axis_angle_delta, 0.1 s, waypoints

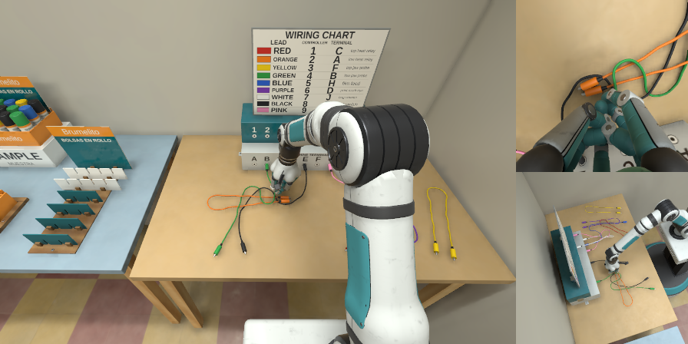R 608 96 879, 1 4 -100, 96 27 1, 14, tips 0 24 107, 12 -4 146, 4 11 148, 5 -9 127, 23 9 81. Base. Head 0 45. Camera 24 187 1557, 71 0 -71, 0 -100 0

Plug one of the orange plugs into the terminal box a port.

position: -0.8 0.6 -0.6; gripper: 2.3; thumb: 0.0 0.4 -0.7; index: 0.0 0.0 0.0; middle: 0.0 0.0 0.0; ring: 0.6 -0.7 -1.1; little: -0.2 -0.3 1.3
base: 0.0 0.0 0.0
head: -0.5 0.4
